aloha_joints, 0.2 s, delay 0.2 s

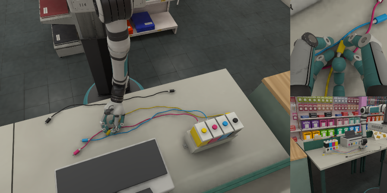R joints -10 83 106 33 -56 151, 550 -25 15, 66 -33 -67, -75 -27 -60, 29, tips 0 -29 147, 27 -9 146, 12 12 146, 13 -17 93, -16 -7 146. Torso joints 940. Camera 920 45 897, -51 13 -85, 19 98 4
[-0.178, 1.454, 1.852, 0.571, -0.971, 2.641, 0.18, 0.000, -0.029, 0.147, 0.027, -0.009, 0.146, 0.012, 0.012, 0.146, 0.013, -0.017, 0.093, -0.016, -0.007, 0.146, 0.940]

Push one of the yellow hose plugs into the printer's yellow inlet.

[-0.176, 1.454, 1.848, 0.573, -0.961, 2.634, 0.15, 0.000, -0.028, 0.146, 0.027, -0.009, 0.147, 0.005, 0.007, 0.146, 0.013, -0.017, 0.093, -0.010, 0.000, 0.146, 0.940]
